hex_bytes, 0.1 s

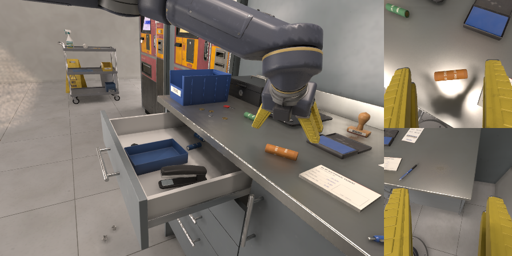R 327 47 -70, 54 66 52, 58 16 -80, 110. L 241 205 510, 34 76 55, 85 0 -53, 106. Camera 425, 2 39 92, 100 -5 0

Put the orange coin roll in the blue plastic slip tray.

7FF8007FF800800800002800801800800800800099
